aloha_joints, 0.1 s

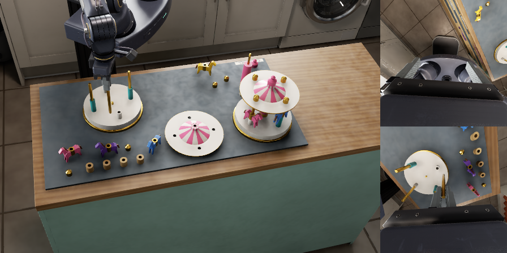R joints 68 7 22 90 -18 69 -63, 287 -556 220, -1 -1 -100, 34 -94 0, 9. L joints -54 9 -7 84 -13 102 46, 304 55 423, 0 0 -100, 0 -100 0, 110. Torso joints 583. Base. Camera 919 -1418 1276, -24 60 -76, 90 42 6
[-0.938, 0.159, -0.114, 1.461, -0.222, 1.780, 0.805, 1.00, 1.195, 0.127, 0.376, 1.569, -0.311, 1.206, -1.100, 0.08, 0.583, 0.000, 0.000, 0.000]

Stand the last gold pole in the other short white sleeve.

[-0.938, 0.158, -0.114, 1.462, -0.222, 1.780, 0.805, 1.00, 1.148, 0.106, 0.395, 1.619, -0.321, 1.198, -1.024, 0.00, 0.583, 0.000, 0.000, 0.000]
